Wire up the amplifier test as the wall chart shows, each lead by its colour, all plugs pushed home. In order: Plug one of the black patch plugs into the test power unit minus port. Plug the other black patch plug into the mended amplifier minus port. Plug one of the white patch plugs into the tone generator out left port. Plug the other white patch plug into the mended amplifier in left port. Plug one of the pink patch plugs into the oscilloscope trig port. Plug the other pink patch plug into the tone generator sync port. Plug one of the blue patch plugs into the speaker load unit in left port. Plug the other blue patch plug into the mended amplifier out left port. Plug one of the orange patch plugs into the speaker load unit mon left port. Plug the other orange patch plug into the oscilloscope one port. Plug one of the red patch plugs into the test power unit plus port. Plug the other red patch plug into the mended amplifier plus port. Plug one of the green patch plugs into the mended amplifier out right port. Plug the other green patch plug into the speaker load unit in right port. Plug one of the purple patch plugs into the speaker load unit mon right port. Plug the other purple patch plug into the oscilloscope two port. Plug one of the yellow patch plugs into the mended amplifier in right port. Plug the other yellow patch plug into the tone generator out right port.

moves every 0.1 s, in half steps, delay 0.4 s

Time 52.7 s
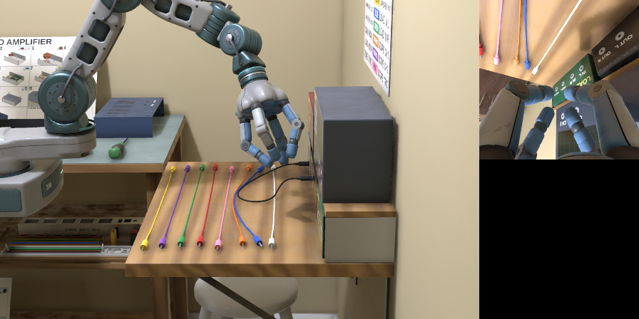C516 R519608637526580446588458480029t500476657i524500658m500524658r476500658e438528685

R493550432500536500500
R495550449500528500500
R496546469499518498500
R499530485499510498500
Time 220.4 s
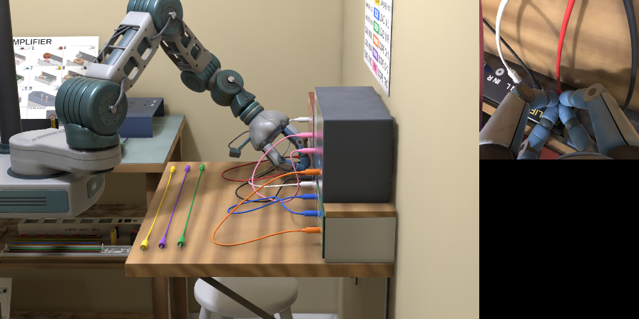C516 R536633703571564469552483583003t500487655i514500655m500508653r491500653e453543696

hold
R513498498m500473479r527500479
R506500499t500515491i475500483m500482487r519500487
R504500500t500501498i493500495m500500498r500500498
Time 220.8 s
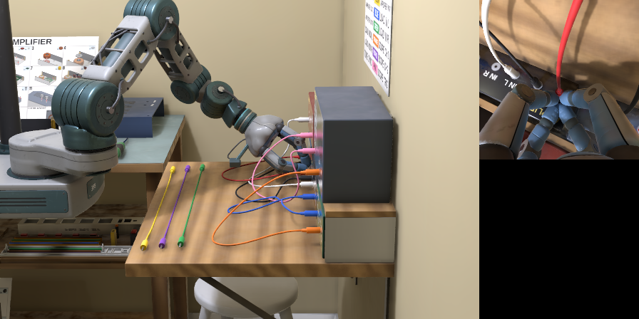C516 R537633703579555473546477586003t500487655i514500656m500508653r491500653e451545698

R502500499t500491502i508500501m500514504r487500504
R499500498t500489502i510500502m500515504r485500504
R496498497t500488503i512500503r487500505
R490488498i510500503m500513505r487500505
R482474500t500499501i503500501m500512505r488500505
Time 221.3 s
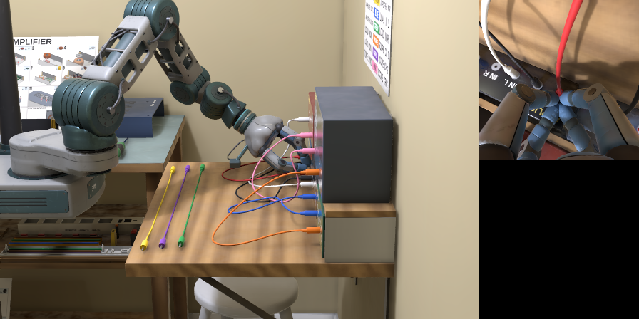C516 R537633703579554473546476586004t500486655i515500656m500509653r491500653e451546698

R467456501t500502500i499500500m500511504r489500504
R452446502502498504500m500504501r496500501
R445440505510492511500m500498499r501500499
R445438507518484518500r504500499
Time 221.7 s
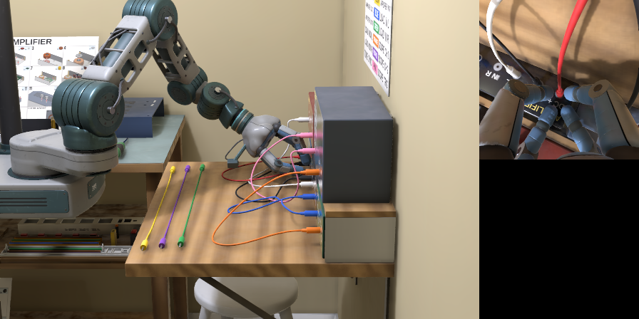C516 R535632703580554473545476586025t500474658i525500657m500519655r482500655e450545698

R446438509522480522500
R446438509523480524500
R445440512524480526500m500499500
R445440512524480526500
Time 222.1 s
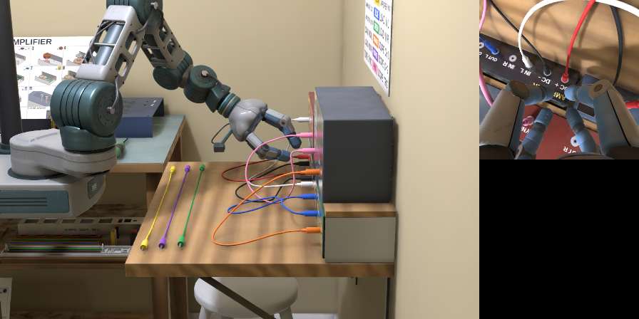C516 R526622705579557477543475587032t500476658i524500658m500527658r473500658e441535690

R445444516524478526500
R447452520523478524500
R455464518515472517500
R463478516507466510500
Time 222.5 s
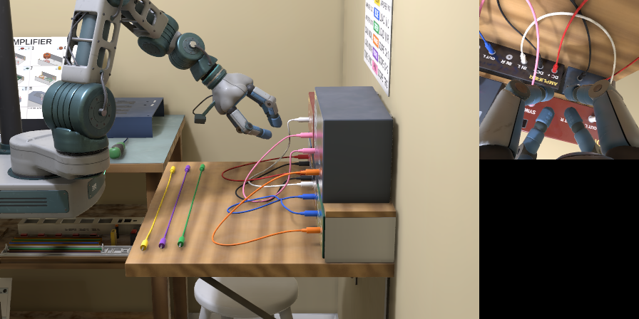C516 R516611707572569496536467587029t500476658i524500658m500525657r476500658e429523668

R470488517503462505500
R473492518501460502500
R475496517500460500500
R475498517501460502500
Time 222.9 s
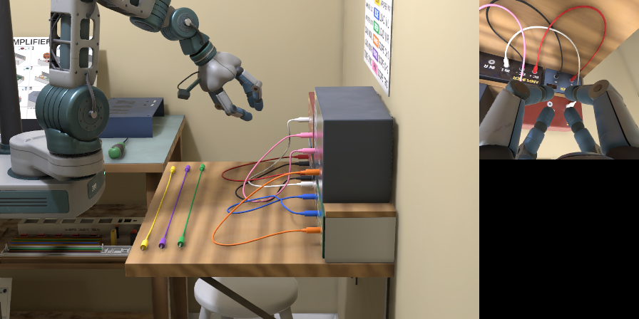C516 R503600712558579520527458587029t500476658i524500658m500524657r476500658e419519652

R476500519501460502500
R476502519500462500500
R475506517500462500500
R475510517501460502500
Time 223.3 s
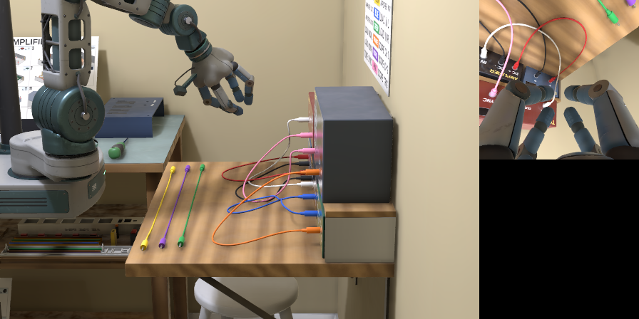C516 R497598716548580536502458591029t500476658i524500658m500524657r476500658e415519648

R473520518501460502500
R467530523500462500500
R459552525500462500500
R456570524501460502500
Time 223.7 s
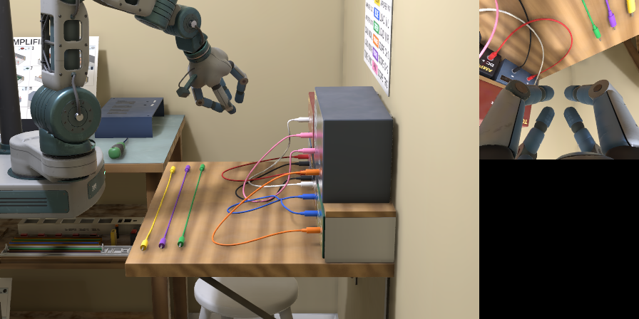C516 R492598720536580548477458588029t500476658i524500658m500524657r476500658e416519647

R457582521501462502500
R459580521500466500500
R467570514500474500500
R481556507500484500500
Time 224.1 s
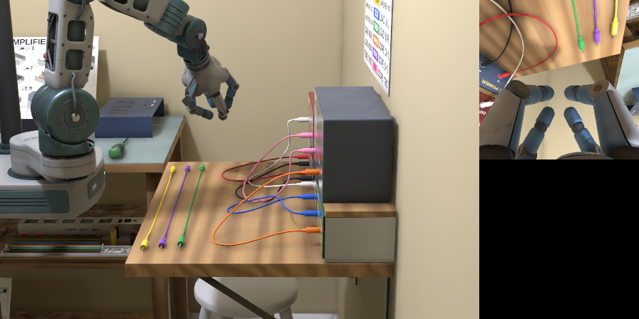C516 R484605725521580556453458578029t500476658i524500658m500524657r476500658e421520650

R493534504
R496514502500498500500
R498504501
hold
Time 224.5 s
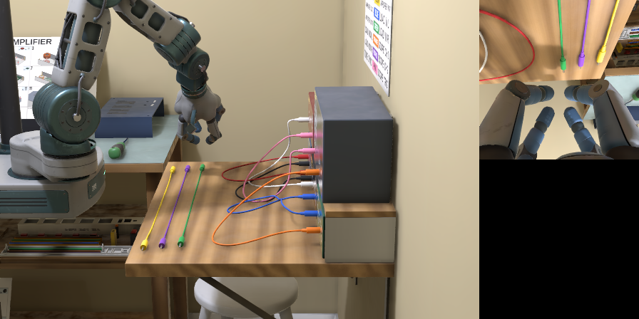C516 R476621730506580559436458564029t500476658i524500658m500524657r476500658e431523656

hold
hold
R500522509500496500500
R503544519500494500500e534524523
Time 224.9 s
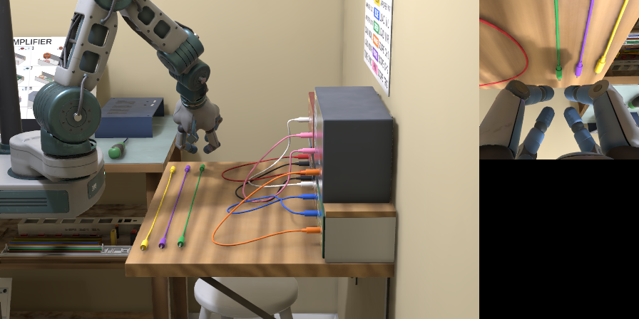C516 R474626730504580560433458561029t500476658i524500658m500524657r476500658e434524658

R504550518
R499542507500498500500
R499530503
R501522502
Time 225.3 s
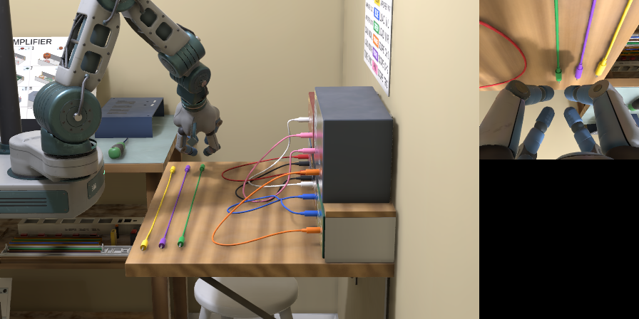C516 R474629731503580560432457560029t500476658i524500658m500524657r476500658e436525659

R500516500
R500514500
R500510500
R499512498
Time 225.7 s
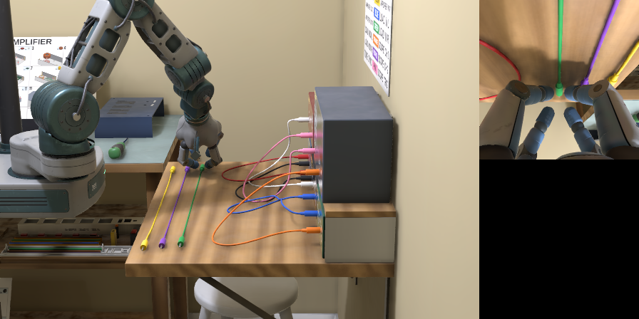C516 R475637733502580560432457559029t500476658i524500658m500524657r476500658e442529664

Rt500498501
Rt500503501i498500501m500495500r506500500
hold
Rt500503501i498500501m500495500r506500500
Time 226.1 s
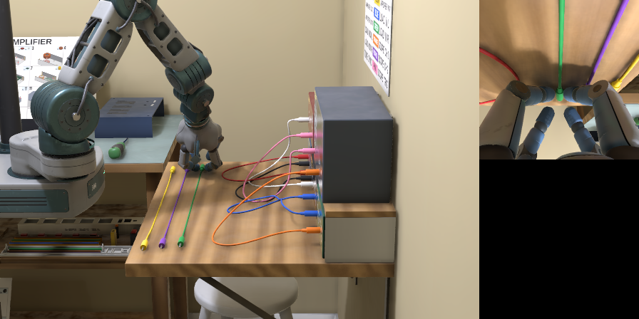C516 R475639733502580560432457559027t500478657i522500657m500524657r476500658e443530664

Rt500499501i502500501m500499500r502500499
Rt500507496i488500494m500486493r514500492
Rt500515490i476500485m500474484r526500483
Rt500518489i473500483m500472482r527500482
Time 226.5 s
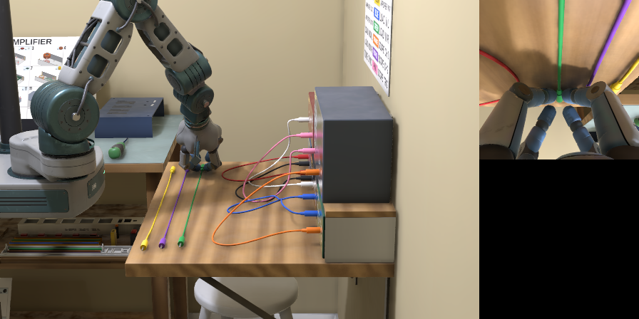C516 R475639733503580560431458559020t500482657i519500656m500521658r480500658e444531664

Rm500480487r520500487
Rt500517490i473500482m500476483r523500484
Rt500519488i471500479m500474480r525500481
Ri470500478m500473480r526500480
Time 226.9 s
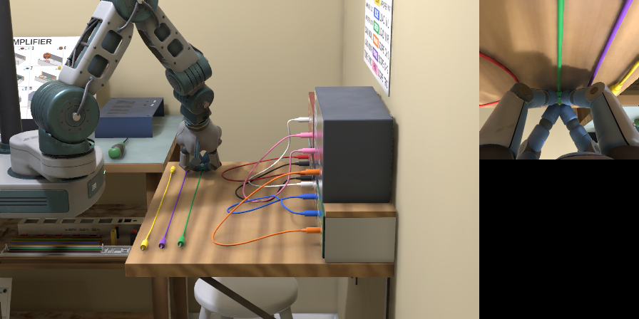C516 R475640733502580560432458559006t500485655i516500655m500510653r492500652e444531665

Rt500520488
hold
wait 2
R498494501
R498484501
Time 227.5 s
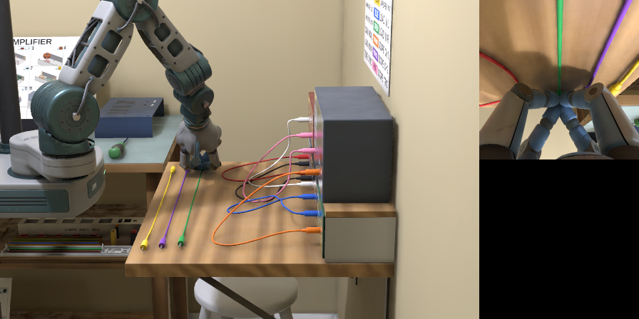C516 R475640733502580560432458559004t500487654i513500654m500510653r493500652e444531665

R500474500t500517489i473500481m500476482r523500483
R500470500t500512494i480500488m500483489r516500490
R500466500t500507497i488500494m500491495r508500496
R500464500t500506497i489500494m500492495r507500496
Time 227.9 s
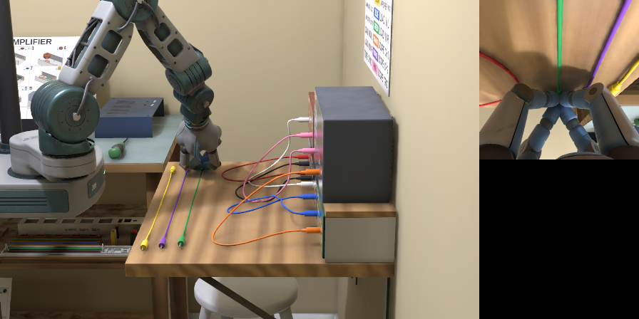C516 R475639733502580560432458559003t500487654i513500654m500510653r493500652e444531665

R500474500
R501486502
R501494502
hold
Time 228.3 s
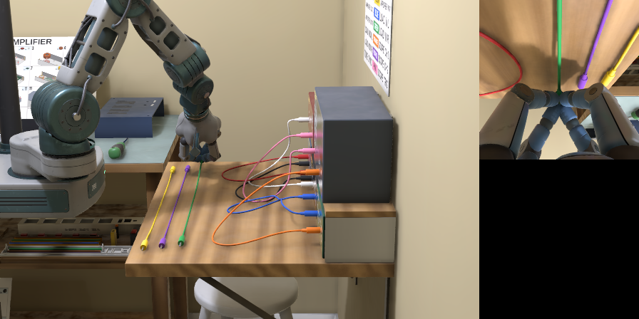C516 R475633733502580560432458559005t500487654i514500654m500510653r492500653e440528662

hold
hold
R501472497
R502440495
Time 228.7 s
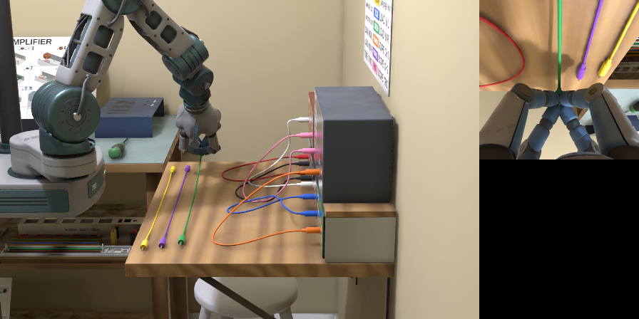C516 R475629733502580560432458559006t500486655i514500654m500511653r491500653e438526661

R507418487500506500500t500508496i486500493m500489494r510500494
R512416479501512502500t500511494i482500490m500485491r514500491
R519430462500520504500t500513492i479500486m500482488r517500488
R527450446500528504500t500516490i476500483m500478485r521500485
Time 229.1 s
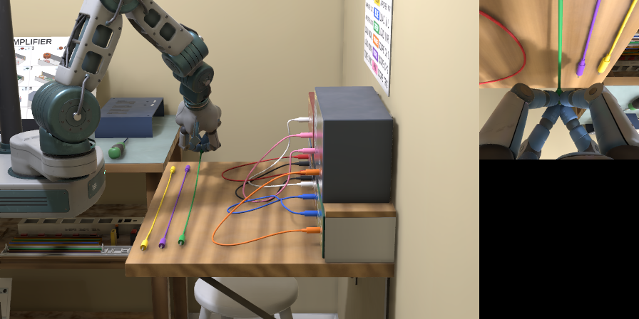C516 R475626733502580560432457559006t500486655i514500654m500511653r491500653e437526660

R531472437501534506500t500518489i472500480m500476482r523500483
R534490429501538506500i474500481m500477483r522500484
R535500427501538506500t500515491i477500484m500480486r518500487
R536500428503538505500i476500483r520500486
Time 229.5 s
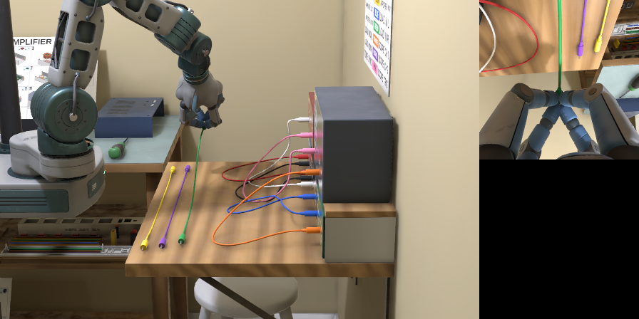C516 R478610727508580559439456567005t500486655i514500655m500510653r492500652e427521653

R536500428503538505500i477500484r518500487
R535500427501538506500t500511494i483500489m500486491r513500492
R535500427501538506500t500507497i489500494m500492496r507500496
R536500428501538506500t500508496i487500492m500490494r509500495
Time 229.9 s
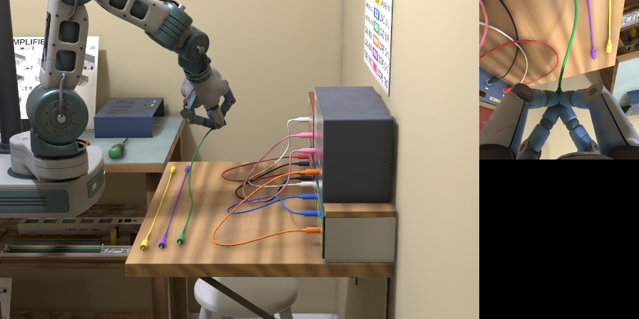C516 R484607714519580557459454578005t500486655i514500655m500510653r492500652e419520647

R536500428501538506500i488500493m500491494r508500495
R536500428501540506500t500507496m500491494r508500495
R536500428501540506500
R536500428503538505500t500508496i486500492m500489494r510500494
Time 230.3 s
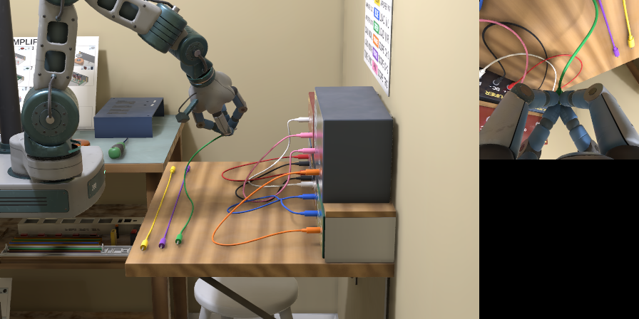C516 R492607698530580551484451586005t500486655i514500655m500510653r492500652e415519643

R536500428503538505500t500507496i488500493m500491495r508500495
R536500428501538506500
R536500428501538506500
R537502430501540506500
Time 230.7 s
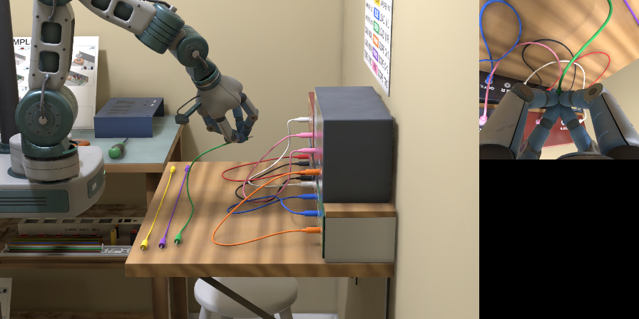C516 R501607680541581541515450585006t500486655i514500655m500511653r492500653e413519641

R534508434501540506500e516506492
R534520443501536506500t500509496i487500492m500489494r510500494
R533548450502528504500t500511494i483500489m500485491r514500491
R537576457501520502500t500510495i484500491m500486492r512500493
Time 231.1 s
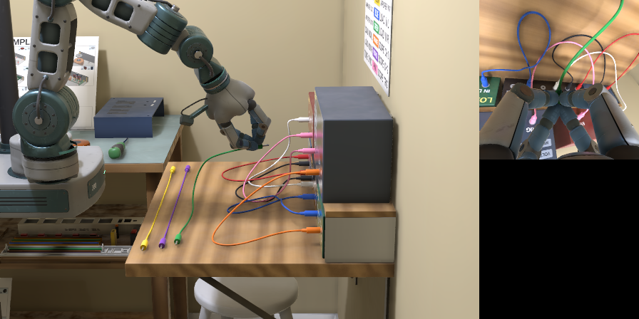C516 R508608665547583530540450577006t500486655i514500655m500511653r492500653e414519640

R531582469500514500500t500508496i487500492m500489494r510500494
R526572480500508500500t500511494i483500489m500486491r513500491
R530554492499504498500t500514492i479500486m500482488r517500488
R534542496t500516491i476500484m500478485r520500486
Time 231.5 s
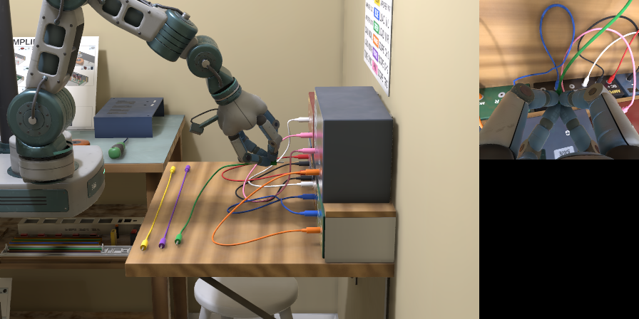C516 R515615653550585520559451564006t500486655i514500654m500511653r492500652e420521639

R531532500t500518488i472500480m500475482r523500483
R525524501t500521487i469500477m500473479r526500480
R516514501t500519488i472500480m500475482r523500483
R506506499t500513493i479500487m500483489r516500490
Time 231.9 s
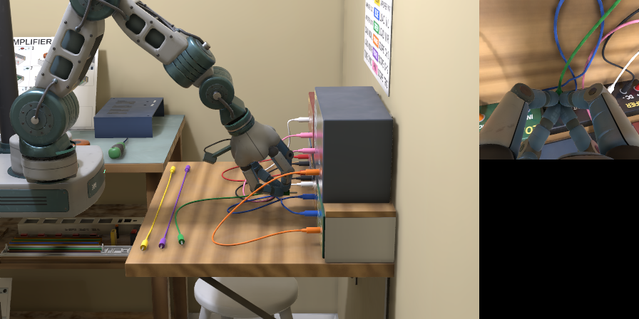C516 R522629649551585517562450561005t500486655i514500654m500510653r492500652e433526637

R502502499t500508496i487500492m500490494r508500495
Rt500507496i489500493m500492495r507500496
hold
hold
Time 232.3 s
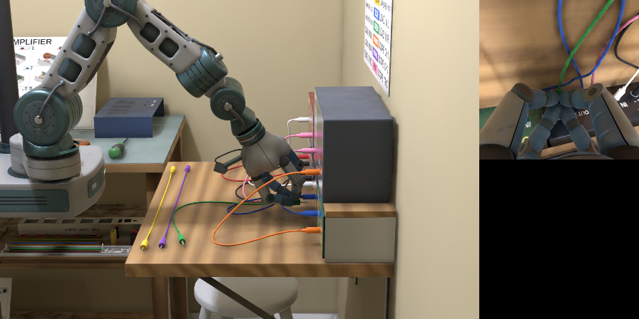C516 R527633648551584517562451561005t500486655i513500654m500510653r493500652e440529638

R506500499
R513500500
R516500501
R513498500
R509500500
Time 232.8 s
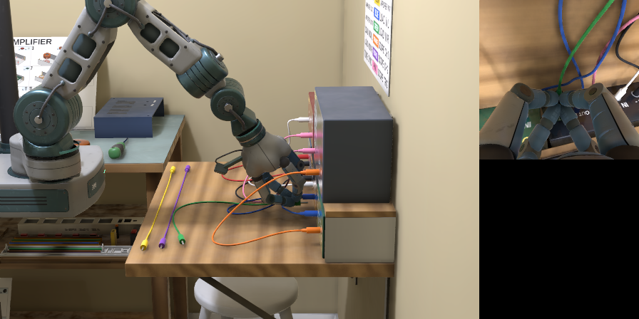C516 R527633648551584517562450561006t500486655i514500654m500511653r492500653e441529638

R509500500
R509500500
R509500500
R507500501
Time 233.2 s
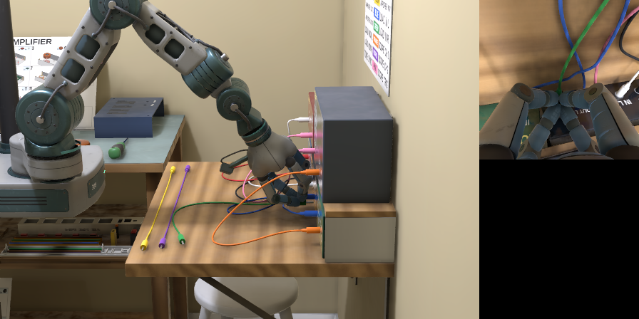C516 R530633648551584517562450561006t500486655i514500654m500511653r492500653e443530638

R506498499
R506498499
Rt500510495i484500491m500487492r512500493
Rt500512493i481500488m500483489r515500490
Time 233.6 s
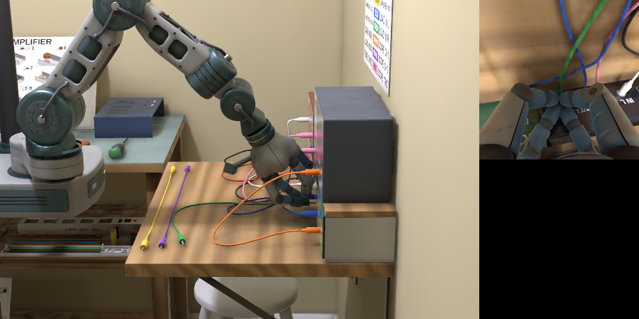C516 R532634648551584517562451561006t500486655i514500654m500511653r492500653e444531638

Rt500515491i477500485m500480486r519500487
Rt500517489i474500482m500477483r521500484
R504498500501500497500t500521487i469500477m500472479r526500480
R509496500500500496500
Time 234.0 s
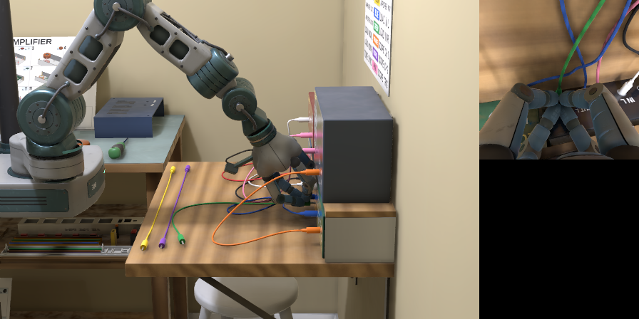C516 R532633648550585517562451561006t500486654i514500654m500511653r492500652e445531638

R513496500500502487500
R515496499499504476500
R511496499499506467500
R515494499500508460500
R521496501499510458500
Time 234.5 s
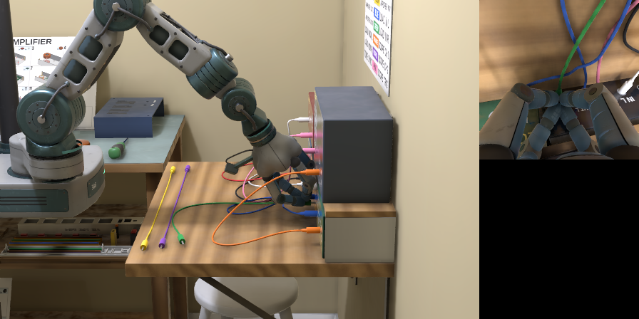C516 R532633648551584517562450561005t500486654i514500654m500510653r493500652e445531638

R524496499498508461500e507524505
R521496501500506469500e509522504
R522494500499504480500
hold
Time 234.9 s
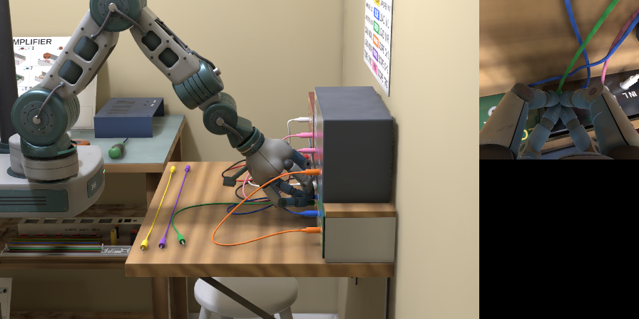C516 R534633648570570514551437559005t500486655i514500654m500510653r493500652e443532638

hold
R515498499t500521487i469500478m500473480r524500481
R506500499t500514491i478500485m500481487r516500488
R504500498t500501499i495500497m500499499r498500500
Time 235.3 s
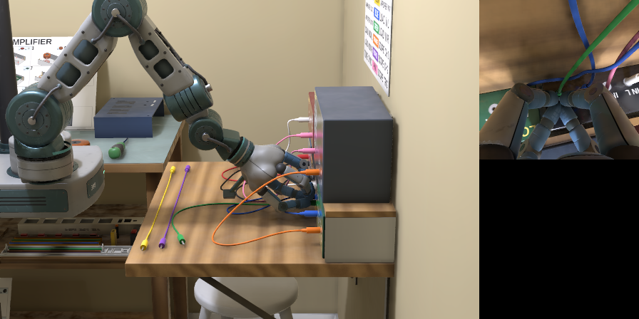C516 R534633648580559511544431557005t500486655i514500654m500510653r493500652e443534639

R502500499t500492502i508500502m500512504r485500505
R500500500501500497500t500490503i511500503m500513504r484500505
R494502501t500489504i512500504m500511504
R487490502t500492503i510500504m500511504r489500504
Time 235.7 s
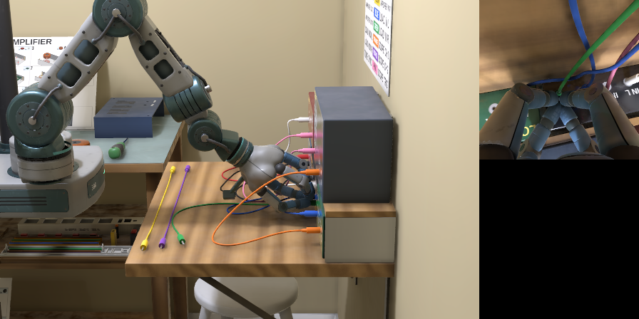C516 R534633648581558511543430558006t500486655i514500654m500510653r493500652e443534639

R480474501i504500502m500510504r491500504
R466456499i499500500r493500503
R453442496499502503500t500502499m500501500r499500500
R453432492493510513500t500503499m500498499
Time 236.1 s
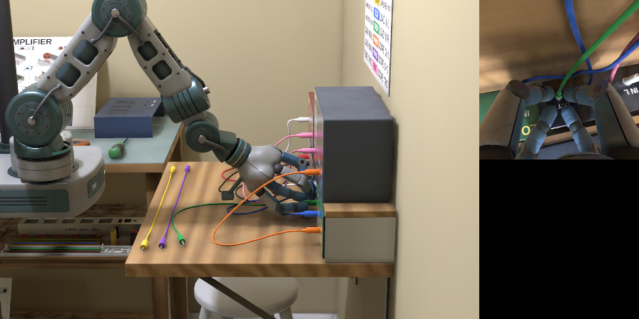C516 R533633648581557511542430557025t500476658i524500657m500519656r481500655e443534639

R459426489489520523500t500503499m500497499r502500499
R461422484487524529500
R459424480487526529500r501500500
R456432475487526529500
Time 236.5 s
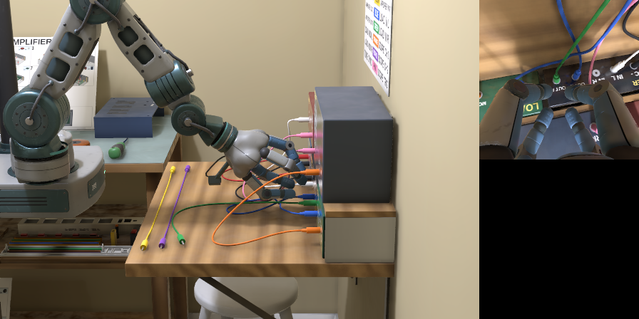C516 R525623647581559509544431557034t500474658i525500658m500526658r474500658e433528639

R454442476489528528500
R452454475492532520500
R452468475495536512500
R452480475498538505500
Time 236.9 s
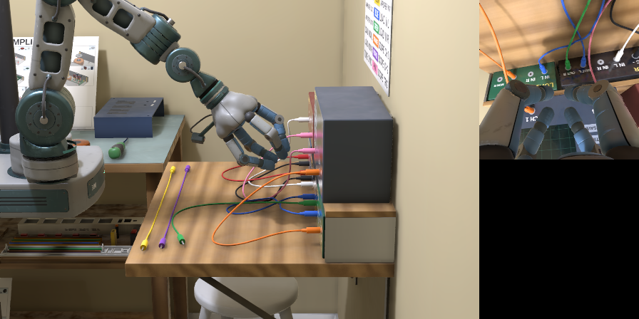C516 R516607643568573491565446554029t500476658i524500658m500524657r476500657e415519642

R452488475499540503500
R447494470499540503500
R445498471499540503500
R445506471498540501500
